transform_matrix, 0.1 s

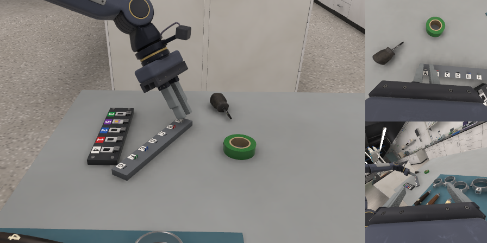R 385 -39 190, 47 86 -19, 79 -50 -36, 110. L 492 526 36, 50 -17 -85, -32 -95 0, 13. Camera 633 -112 383, -19 85 -49, 98 22 0
right matrix: 0.405 0.787 0.466 0.385 -0.017 -0.503 0.864 -0.039 0.914 -0.358 -0.190 0.190; gripper: 0.110
left matrix: 0.804 -0.324 0.499 0.492 -0.275 -0.946 -0.171 0.526 0.527 0.000 -0.850 0.036; gripper: 0.013

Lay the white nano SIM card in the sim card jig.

right matrix: 0.404 0.787 0.466 0.385 -0.017 -0.502 0.864 -0.039 0.915 -0.357 -0.189 0.190
left matrix: 0.804 -0.324 0.499 0.492 -0.275 -0.946 -0.171 0.526 0.527 0.001 -0.850 0.033
